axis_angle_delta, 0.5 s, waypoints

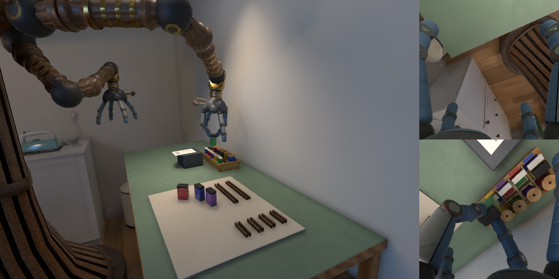R 699 -399 180, -7 9 -99, 92 -37 -10, 18, tips 0 -19 179, 125 0 173, 0 19 179, -124 0 173. L 447 139 252, 0 0 -100, 0 -100 0, 195, tips 0 110 179, 110 0 179, 0 -110 179, -110 0 179. Base. Camera -55 -1157 409, 67 70 -24, 71 -70 -5

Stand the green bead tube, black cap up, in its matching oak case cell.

right position: 6.9 6.2 -2.6; rotation: 0.81 0.58 0.06 1.5; gripper: 0.4; thumb: 0.0 0.6 -0.3; index: 0.0 0.0 0.0; middle: 0.0 -0.7 -0.4; ring: 0.0 0.0 0.0
left position: 0.0 0.0 0.0; rotation: -0.61 -0.77 0.21 0.1
base: 0.0 0.0 0.0
